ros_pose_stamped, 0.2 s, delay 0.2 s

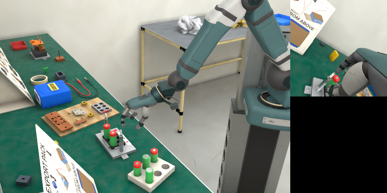R 242 -535 130, 13 -28 -95, 22 -93 30, 22, tips 15 21 124, 15 73 125, 6 44 74. Base. Camera 1190 -342 776, -87 -13 -48, -15 99 1
pose: {position: {x: 0.2422, y: -0.5354, z: 0.1296}, orientation: {x: 0.980, y: 0.120, z: 0.049, w: 0.149}}
gripper: {position: 0.0219}
thumb: {thumb_x: 0.0152, thumb_y: 0.0213, thumb_z: 0.1241}
index: {index_x: 0.0151, index_y: 0.0727, index_z: 0.1254}
middle: {middle_x: 0.0062, middle_y: 0.0438, middle_z: 0.0744}
base: {forward: 0.0000, left: 0.0000, turn_left: 0.000}

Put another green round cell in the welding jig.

pose: {position: {x: 0.2588, y: -0.5036, z: 0.1292}, orientation: {x: 0.978, y: 0.027, z: 0.161, w: 0.130}}
gripper: {position: 0.0228}
thumb: {thumb_x: 0.0153, thumb_y: 0.0207, thumb_z: 0.1241}
index: {index_x: 0.0150, index_y: 0.0727, index_z: 0.1253}
middle: {middle_x: 0.0064, middle_y: 0.0437, middle_z: 0.0742}
base: {forward: -0.0001, left: 0.0000, turn_left: 0.001}
